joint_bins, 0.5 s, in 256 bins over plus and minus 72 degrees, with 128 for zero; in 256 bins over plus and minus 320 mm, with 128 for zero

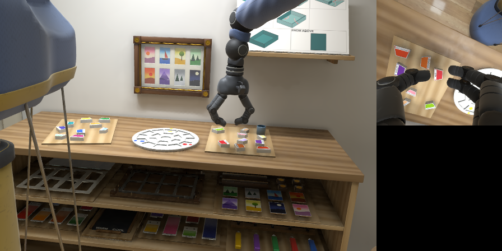R joints 85 79 -106 113 -69 -8 13, 555 -564 904, 1 3 -100, -33 94 3, 35, tips 0 -30 159, 15 28 160, -15 28 160. Torso joints 826. Base. Camera -689 -570 1263, 95 12 -29, 13 -99 3

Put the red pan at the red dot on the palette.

133 126 124 128 127 127 127 59 128 128 128 128 128 128 128 128 128 127 128 128 128
